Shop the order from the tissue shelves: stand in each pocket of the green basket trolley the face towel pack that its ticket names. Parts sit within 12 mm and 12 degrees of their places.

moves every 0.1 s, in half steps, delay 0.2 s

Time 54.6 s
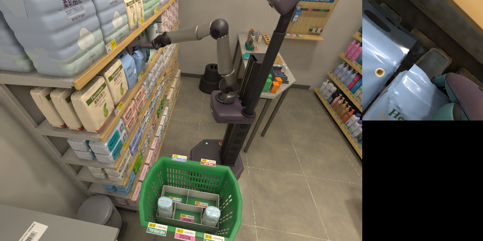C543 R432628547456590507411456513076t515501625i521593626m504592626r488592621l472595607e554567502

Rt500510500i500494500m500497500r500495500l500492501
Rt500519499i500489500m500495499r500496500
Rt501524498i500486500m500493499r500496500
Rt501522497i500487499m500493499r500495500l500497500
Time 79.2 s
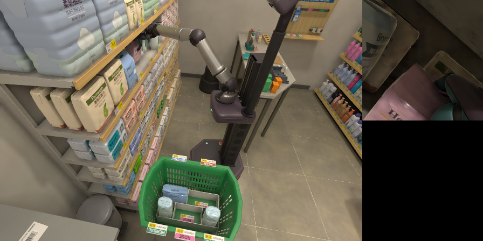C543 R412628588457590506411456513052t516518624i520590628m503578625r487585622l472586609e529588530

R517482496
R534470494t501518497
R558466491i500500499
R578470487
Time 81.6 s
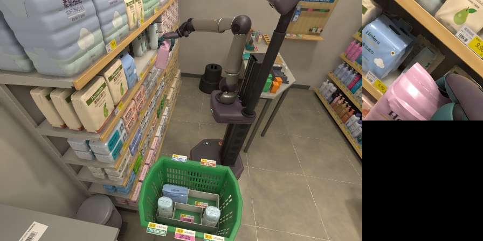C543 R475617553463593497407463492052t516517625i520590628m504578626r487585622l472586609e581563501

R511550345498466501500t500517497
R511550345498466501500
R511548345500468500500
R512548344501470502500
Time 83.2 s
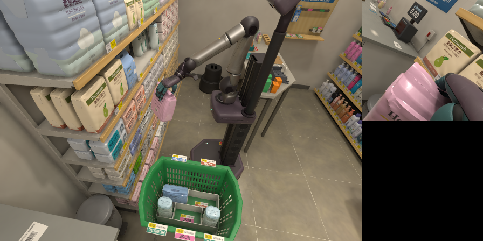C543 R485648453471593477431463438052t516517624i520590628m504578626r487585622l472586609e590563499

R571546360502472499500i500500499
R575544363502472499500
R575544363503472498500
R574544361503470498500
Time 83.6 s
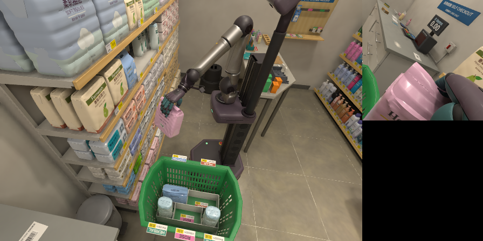C543 R495656430475593474440464428052t516517625i520590628m504578626r487585622l472586609e583563500

R570544359503468498500
R566544356503468501500
R561544355504468499500
R557544353504466499500
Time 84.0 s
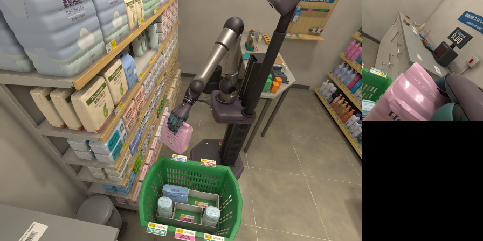C543 R507664405481594472454467418052t516517625i520590628m504578626r487585622l472586609e567564494

R551542352504464499500
R548542351504464499500
R545542349503462501500
R541546351504464499500
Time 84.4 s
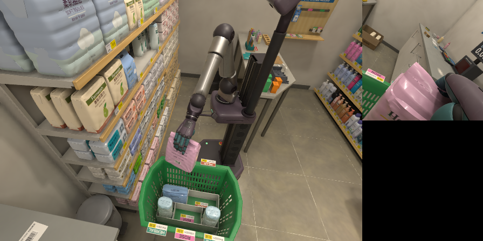C543 R515671384486595472468469410052t516517625i520590628m504578626r487585622l472586609e557568484

R536560357507466500500
R532578367509470499500
R526602387512478500500
R521624412516484499500
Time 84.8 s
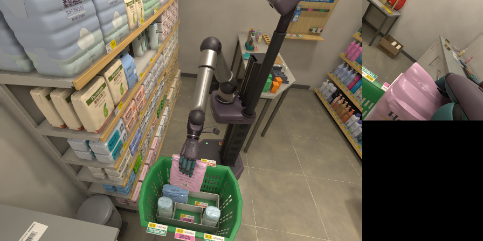C543 R522681358493596475488474404052t516517625i520590628m504578626r487585622l472586609e537583466

R517636441519492500500
R509640466519498500500
R505622485516504499500
R501596494513504501500
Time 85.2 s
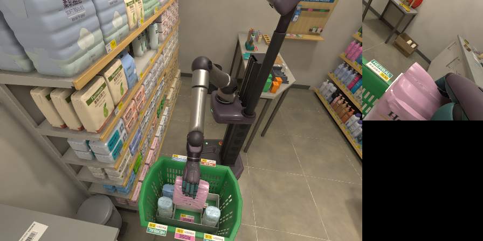C543 R525702346495599484495484402052t516517625i520590628m504578626r487585622l472586609e531599451

R502558499
hold
hold
Ri500501499
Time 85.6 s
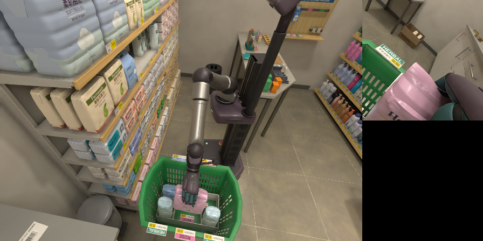C543 R525714345495599489493489401052t516517625i520590628m504578626r487585622l472586609e532605444

Rt500517497
hold
hold
hold
R501496504
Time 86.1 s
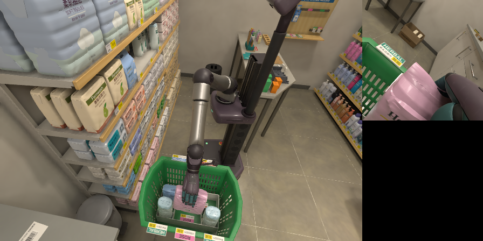C543 R525715345495599490493489401052t516517625i520590628m504578626r487585622l472586609e533606443

hold
hold
hold
R502496503
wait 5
R501520504500502500500
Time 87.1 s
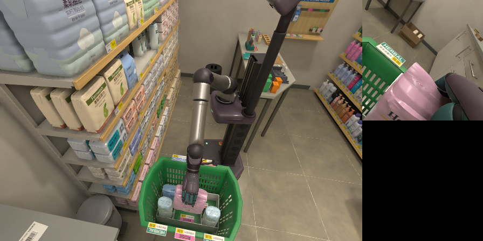C543 R525715346495599490493489401052t516517625i520590628m504578626r487585622l472586609e533606443

R500544507
R501572509
R503588508500502500500
R502602506
R502612503
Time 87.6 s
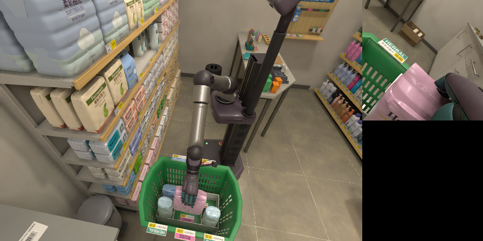C543 R525721346495599490492489401052t516517625i520590628m504578626r487585622l472586609e534608440

R502618503
R502620503
R502612503
R502604503
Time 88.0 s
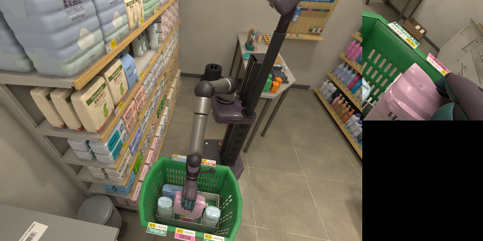C543 R525738347495599490492490401052t516517625i520590628m504578626r487585622l472586609e535619433

R501594502
R501590502
R501588502
R501588502
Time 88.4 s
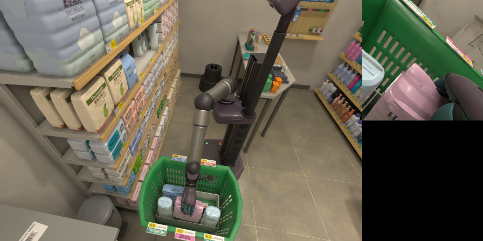C543 R525755347495599490491490401052t516517625i520590628m504578626r487585622l472586609e536633428

R501578502
R501568502t500516497i501502499m500494499
R501546502t500508499i501502499m500500499r500502500l500503500
Rt499492501i501506498m500511500r500508500l500509498
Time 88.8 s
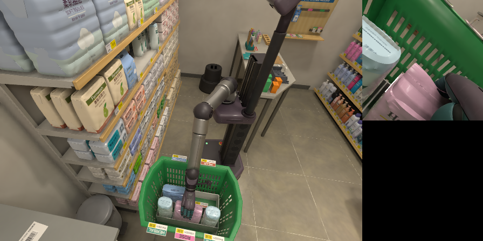C543 R525770347495599490491490401052t516517625i520590628m504578626r487585622l472586609e536646426

R501508502t499481500i500510497m500517500r500512500l500510497
Rt499483499i500510497m500516500l501506498
Rt500487498i500509496m500509499
Rt500494499i501508496l500501500
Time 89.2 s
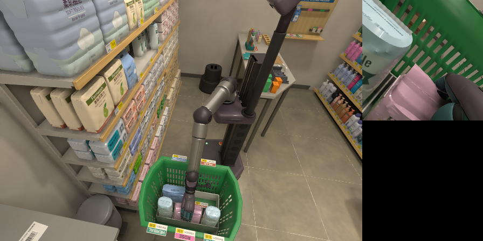C543 R525776347495599490491489401071t515506625i521594628m504589626r487593622l472594607e536652426

Rt500499500i501502496l500502499
Rt500502501i500497500m500499500
Rl500501500
Ri500497502
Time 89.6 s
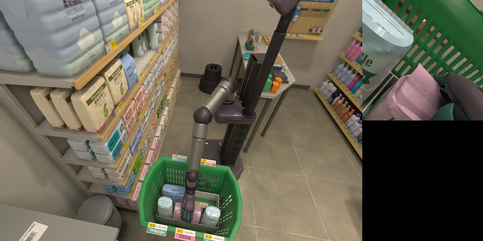C543 R525776347495599490491489401091t515494624i521601623m504598625r487598622l473597606e536652426

R501488502m500501500r500501500l499503499
R501464502m500501500
R501436502
R501412502i500501500
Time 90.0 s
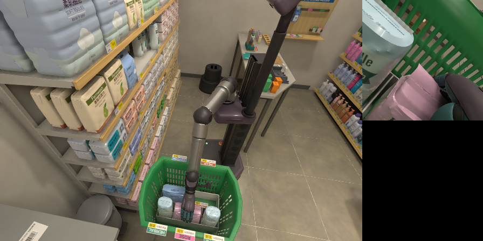C543 R525776347495599490491489401087t515496625i521598625m504597625r487598622l472598605e536652426

R501396502t500499499m500501500r500501500
R501388502
R502384503t500498500i500501500m500502500r500502500l500502499
R502380506497500499500
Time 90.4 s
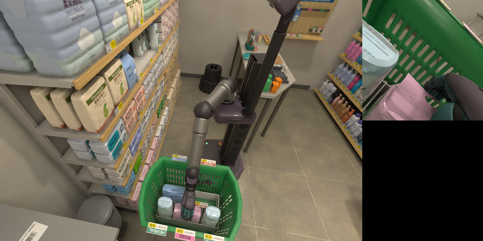C543 R525762347495599490491489401088t515496624i521599625m504598625r487599622l472598606e536637427

R499376510493498500500t500497500i500503500m500503500r500503500l500503498
R496370519487494499500e482400553
R491364527480492499500t501496499i500504499m500505500r500505500l499504498e470402567
R490358535475490498500
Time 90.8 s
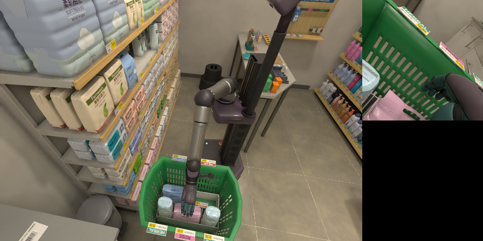C543 R524746347495599488491488401093t515493624i521601625m504600625r487601622l473600605e536625430

R485356543469492496500t500495498i500505498m500505499r500505499l500505497
R482356553467494498500l500504498
R477360563466500499500t500495498i500504498m501504498r500504498l500506496
R470368575466508499500l499504497
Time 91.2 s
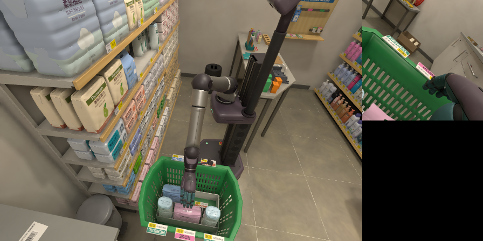C543 R522721352497596473496473404096t515488623i522606624m503607625r487607621l473603603e530606446

R460380586467516500500t500496498i500504498m500504498r500504498l500504497
R454392597469526501500
R447402606471532503500t500497498i499503499m500503499r500503498l500503498
R445412613474540505500i499502499m500502499
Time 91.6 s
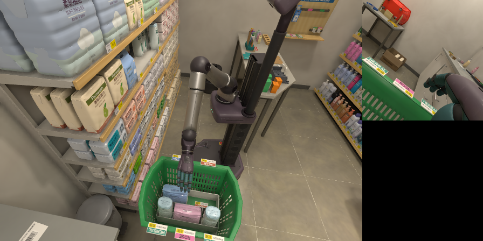C543 R518703361496591458493458410096t515484621i522610622m504610623r487611619l472608600e529595457

R442416617477544505500t500497498i500502498m500503498r500503498l500502498
R446418619480546506500
R451416618483546507500t500497498i500503498m500503498r501503499l500503498
R458412618487548506500t500498499l500502499
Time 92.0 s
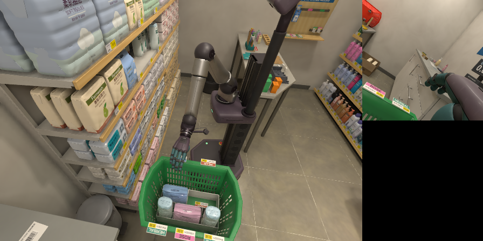C543 R509688377485583447477445420096t515481619i521613620m504614621r487614617l472611597e535583468

R464408617490548507500t499497499i500503499m500502499r500502498l500502499
R471404617493548504500t500498499
R475402615498548504500t497498499i500502499m500502499r500502498l500502498
R478400612498548501500i500501499
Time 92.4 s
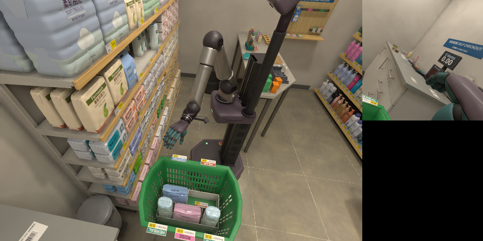C543 R501674396469578446460437433096t515478618i521616618m504617619r488617616l472614595e546573479

R475400612500548500500t499498498i500502498m500503498r500503499l500503497
R469400609500550500500r500502499
R461400605500552500500t502497498i500503498m500502498r500502498l499504496
R450402599500552500500
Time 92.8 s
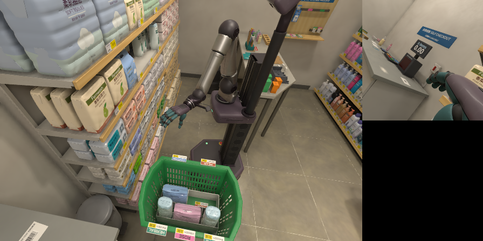C543 R496659414454577455445436446096t513476616i521618617m504619618r488619614l473614595e566564490

R443406595500554500500t502497498i500503498m500502498r500503498
R433410587500554500500r500502499l499504497
R424414581498554501500t500497498i500502498m500503498r500503498
R415420575498554501500l499504496
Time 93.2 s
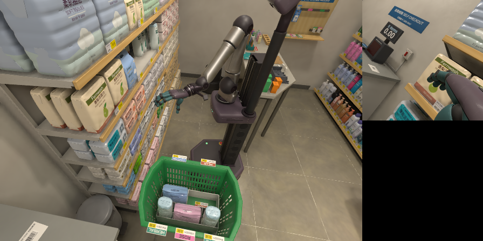C543 R486641432442576472431436466096t515472614i521622614m504622615r487622612l472615594e586562502

R407424570501554502500t500497498i500502498m500503498r500502498l499503497
R400430566501554502500
R392436561501552502500t500498498i500502498m500502498r500502498l499502498
R384444557501546504500
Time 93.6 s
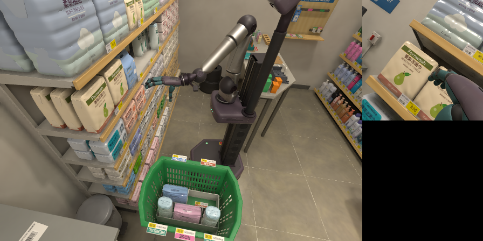C543 R474630443436576487425435485096t515469612i521623612m504624614r487625610l471620589e587562502

R377452549500538507500l500501499
R373462543502528511500
R368472536502520513500t501502501r500499501
R368480532502512513500t501505503i500499501m500498501l500500501
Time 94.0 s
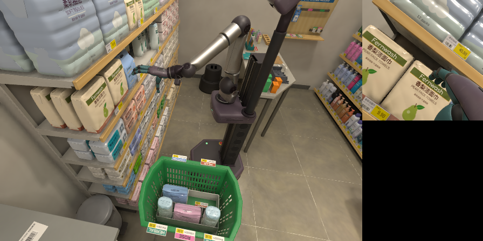C543 R454620453434575505426433506096t515467610i521625611m504626612r487627608l470622587e573563496

R369486526500506512500t500503503i500497503m500497503r500497503l501497503
R373490526501502509500t500502502i500499501m500499501
R384492521500500507500t500498499i500498501m500498501r500498502l500499501
R402494519t500501500m500499500r500498502l500499502
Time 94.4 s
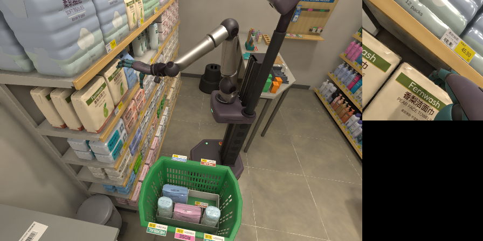C543 R435617457430571510430429510096t515471612i521624612m504625613r487625609l471621589e562565492

R428494514501498504500t500505502i500496502m500497501r500498501
R458494509t500502502i500498502m500498502
R480496506t500501501i499500500m500500501
Rt500507504i500497502m500498501l500501499
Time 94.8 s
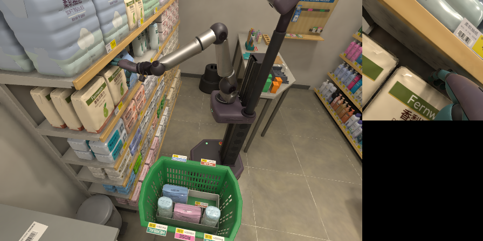C543 R417616460428569511432428510096t515473614i521621614m504622614r487622612l471617592e549570489

Rt500499499i500501499m500501500
Rt500503501i500497502m500497501
Rt500496498i500501500m500500501
R495496508t500501501i500498502m500496503r500496503l500498502
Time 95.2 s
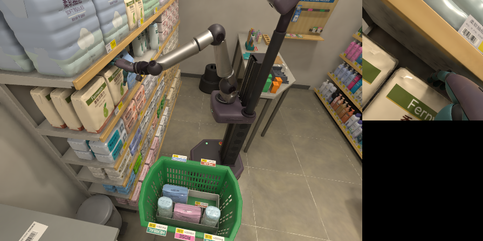C543 R415616460428568510432427509096t515476616i521620614m504622615r487622612l472617592e548570489

R478492517499500498500i500501500m500501500
R464488526499502496500t500504502i500499500m500499500r500495504l500496503
R467490522497502492500t500501501i500496503m500495503r500495503l500495504
R478494514497500488500t500508505i500491506m500492506r500498502l500498502
R493500507496500479500t500503501i500499501m500499500r500499501l500499501
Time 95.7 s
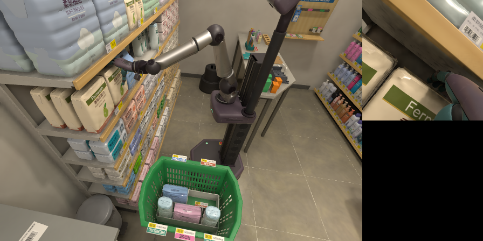C543 R412615462428569511432428510096t515477616i521619615m504620617r488617615l472614595e546571489

R502504503496500472500t500498499i500499501m500498501r500498501l500498502
R506508501496500469500t500504503i500496503m500495503r500494503l500496503
R507512500496498469500t500508505i500489507m500489506r500489504l500491506
R512512500496498472500t500507504i500493504m500490504r500495503
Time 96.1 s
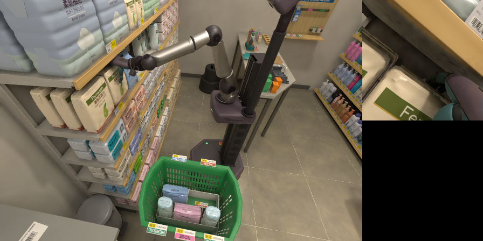C543 R410615463436576510425435512096t515481619i521615619m504615620r488615617l472611597e544572490

R521514499495498477500t500507503i500492504m500490502r500491502l500495503
R534514497496500483500t500505501i500493502l500497502
R544512495498500489500t500509501i500488502m500495500r500495500l500496502
R553512494499500491500i500491501m500496500r500496500
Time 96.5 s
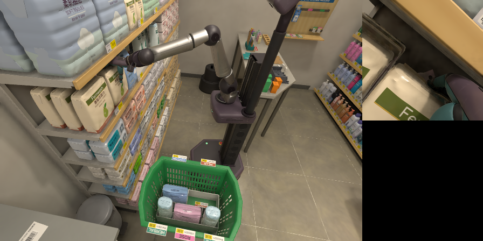C543 R412617463448585508416447512096t515488623i521607623m504603625r488605622l472602604e543572493

R556510494500500493500t500507501i500493501m500495500r500496500l500493503
R554510495t500506500i500493500m500495500r500495500
R547508495t500512500i500486501m500488500r500488500l500497501
R538506496t500511500i501486501m500488500r500488500l500499500
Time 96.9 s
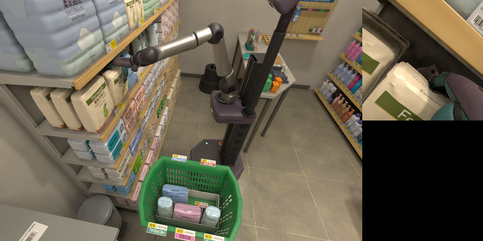C543 R419618462452587507413451513085t515498624i521598625m504596625r488598622l473599605e547570494

R527504497t500502500i500498500m500497500r500493500l500491503
R519502500499500498500t500509500i500496500m500499500r500494500l500489503
Rt500518499i500491500m500497500
Rt501524498i500487500m500494500l500495501
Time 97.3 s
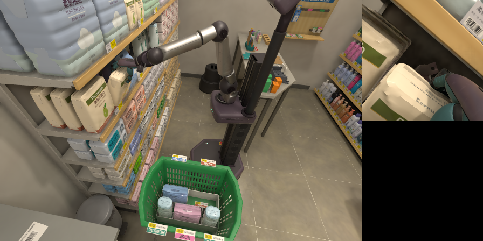C543 R425618461453588507413452513067t516505624i521587626m504588625r488588622l473594607e552568494

Rt500522497i500488499m500493499r500496500l500496501
Rt500521497i500487499m500492499r500494500l500494501
Ri500487499m500491499r500493500l500493500
Rt500516497i500490499r500493500l500493500
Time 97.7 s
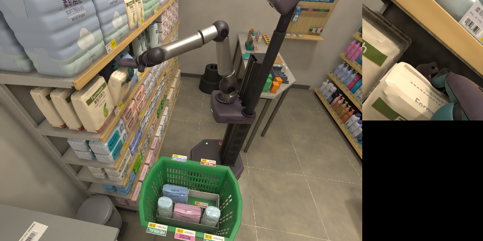C543 R426619461453588507413453513054t516515624i521582625m504585625r487584622l473586609e553568495

Rt500511499i500493500m500495500r500493500l500495500
Rt499508499i500495500l500496500
Rt499507499
Rt499507499i500496500m500497500
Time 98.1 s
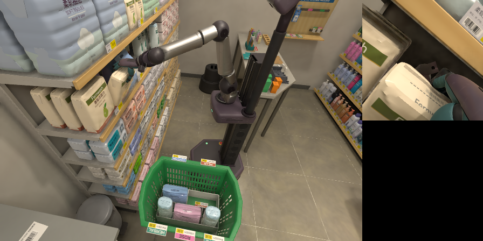C543 R426619461453588507413453513051t516515624i521580625m504582625r487579622l472580609e553568495

Rt499507500
Rt499507500i500497500m500498500
hold
Rt500513499i500494500m500496500
Rt500519498i500491499m500495499
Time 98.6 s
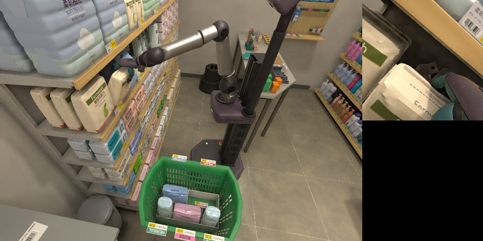C543 R426618461453588507413453512058t516509625i521581626m504583625r487578622l472579609e553568495

Rt501526496i500488498m501493499
Rt500521497i500491499m501494499
Rt500514498i500494499m500496499
Rt499510499i500496500m500497500r501496500l500497500
Rt499508499i500496500
Rt499507499i500497500m500497500
Rt499507500i500497500m500497500
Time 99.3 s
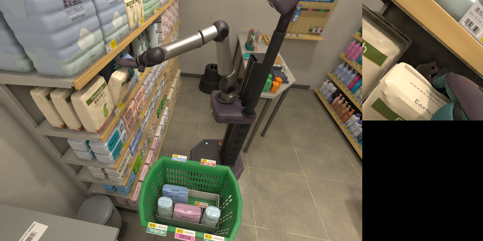C543 R426619461453588507413453512052t516513624i521579625m504581625r487578622l472579609e553568495

Rt499507500m500498500
Ri500497500
Rt499510500m500497500
Rt500515499i500494500m500496500
Rt500517498i500493499m500495499
hold
Rt499513499i500495500
Rt499510499i500497500m500497500
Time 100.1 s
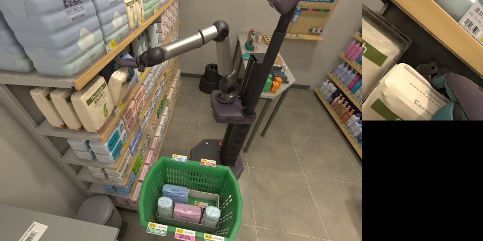C543 R426618461453588507413453512053t516512625i521578625m504581625r487577622l472579609e553568495

Rt499508499i500497500m500498500
Rt499507500i500497500
Rt499507500
Ri500498500
Rt499510500i500497500
Rt500515499i500494500m500496500
Rt500518498i500493499m501495499
Rt500522497i500491499m501494499
Rt500518498i500493499
Rt499512499i500495500m500496500
Rt499509499i500497500m500497500
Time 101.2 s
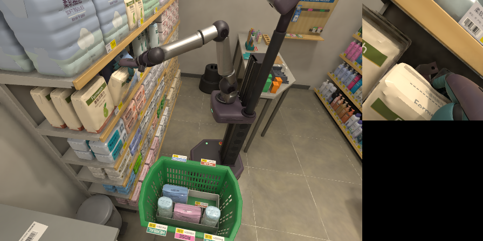C543 R426618461453588507413453512051t516514625i521578625m504581625r487577622l472579609e553568495

Rt499507499i500498500m500498500
hold
Rt499508500
R506498501t499508500i500498500
R516484499t499507500
R531466496t500510499i500497500
R547448495t500514499i500495500m500496499
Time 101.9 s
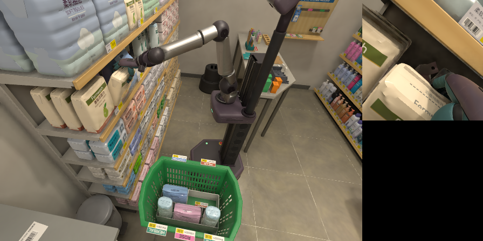C543 R426618461453588507413453512057t516509625i521579625m504582626r488577622l472579609e553568495

R559432495t500519498i500492499m500495499
R568420494t500522497i500492499m500494499
R574420492498500497500t500518498i500494499m500495499
R585434492499500491500t500513499i500497500m500497500
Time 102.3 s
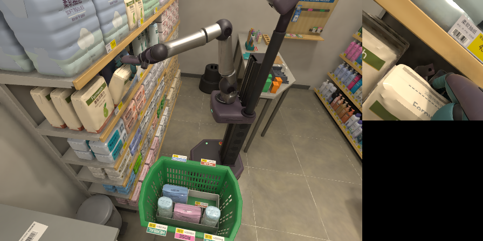C543 R431613460453588507413453513055t516510625i521578625m504581625r488577622l472578609e558566496

R597452487497500485500t499510499i500498500
R606476476498496482500t498509499i500498500
R609500462497492485500t498508499i500498500m500498499
R601532439499482496500i500498500
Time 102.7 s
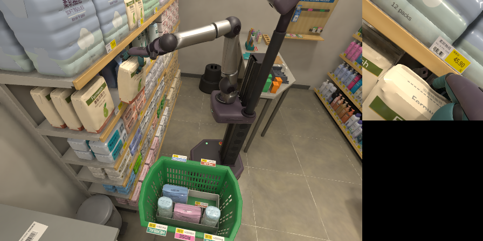C543 R444602458456590506411455513054t517511625i521578625m504581626r488576622l472578609e569563498

R587556417502474506500t498509500m500499500
R572574402502468513500t498509500
R567582394499464517500i500498500
R568586396498462518500t499514499i500496500m501497499
